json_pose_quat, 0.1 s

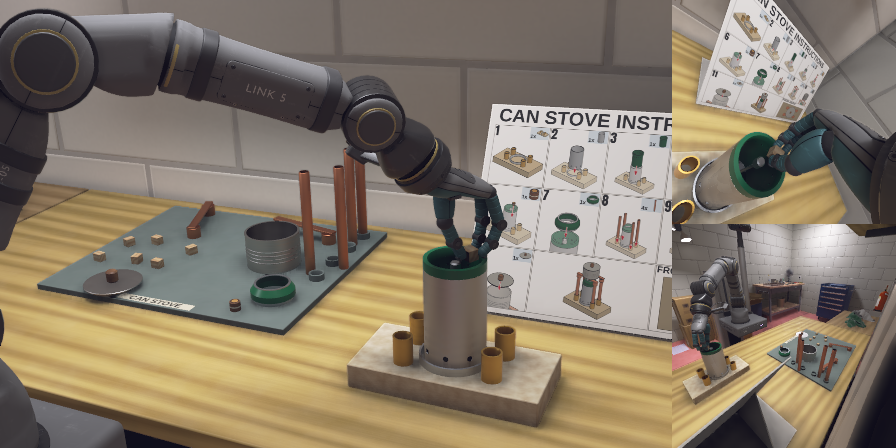R 463 -387 179, 7 -6 -100, 73 -68 9, 9, tips 13 29 105, 18 49 106, 4 52 105. Base. Camera -420 -670 573, 83 43 -36, 44 -90 -5
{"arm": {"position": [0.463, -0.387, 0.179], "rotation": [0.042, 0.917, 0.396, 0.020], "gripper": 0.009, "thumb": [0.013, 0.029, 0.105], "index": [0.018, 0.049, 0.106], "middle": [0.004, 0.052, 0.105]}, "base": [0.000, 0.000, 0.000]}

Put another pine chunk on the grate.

{"arm": {"position": [0.463, -0.385, 0.178], "gripper": 0.000, "thumb": [0.015, 0.038, 0.102], "index": [0.017, 0.041, 0.103], "middle": [0.004, 0.049, 0.105]}}
